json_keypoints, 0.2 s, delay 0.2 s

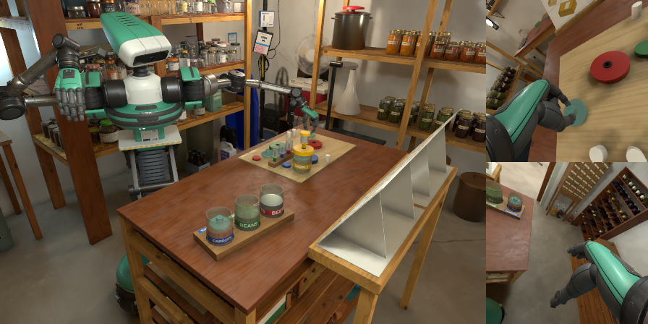R 375 -211 359, 0 0 -100, 100 0 0, 96, tips 15 -12 123, 21 106 124, 4 106 125, -13 107 122, -28 104 102. L 30 853 43, 0 0 -100, -66 -75 0, 8, tips 15 -30 124, 16 -61 125, 7 -44 69, -10 -40 62, -21 -40 56. Base. Camera 1502 -30 686, -85 28 -45, 32 95 0
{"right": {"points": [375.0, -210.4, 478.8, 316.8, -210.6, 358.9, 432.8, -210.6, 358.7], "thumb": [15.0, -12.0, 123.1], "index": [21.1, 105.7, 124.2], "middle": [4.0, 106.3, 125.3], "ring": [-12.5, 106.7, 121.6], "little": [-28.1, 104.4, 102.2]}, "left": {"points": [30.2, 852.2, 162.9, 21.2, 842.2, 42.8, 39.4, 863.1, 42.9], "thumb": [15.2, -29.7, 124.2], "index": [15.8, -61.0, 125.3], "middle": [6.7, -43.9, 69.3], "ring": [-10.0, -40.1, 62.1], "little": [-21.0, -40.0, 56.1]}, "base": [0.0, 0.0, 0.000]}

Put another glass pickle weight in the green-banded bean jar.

{"left": {"points": [30.2, 852.3, 172.6, 23.8, 845.2, 52.5, 36.9, 860.3, 52.6], "thumb": [16.3, -46.6, 119.1], "index": [18.4, -45.9, 119.8], "middle": [6.7, -44.0, 64.6], "ring": [-9.9, -40.9, 57.4], "little": [-21.4, -41.0, 52.7]}, "base": [0.0, -0.1, 0.000]}
